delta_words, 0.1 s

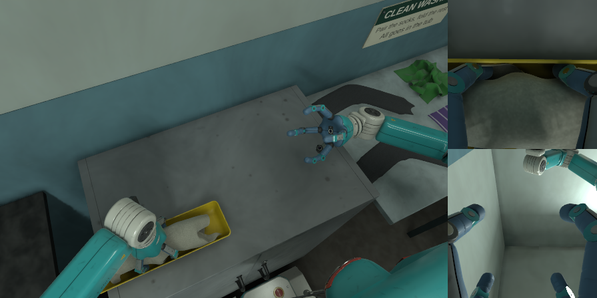R 206 574 377, -87 -30 -39, 49 -67 -56, 98, tips 0 -56 123, 56 0 124, 0 56 123, -55 0 123. L -156 750 161, 2 100 0, 34 0 94, 80, tips 0 48 123, 47 0 123, 0 -46 123, -48 0 123. Camera 771, 1 86 51, 100 -2 0

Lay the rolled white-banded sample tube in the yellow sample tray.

R left 1 open 1t500500500i500500500m500500500r499500500 L down 5 tipaway 0 open 35t500512499i523500495m500477496r488500498
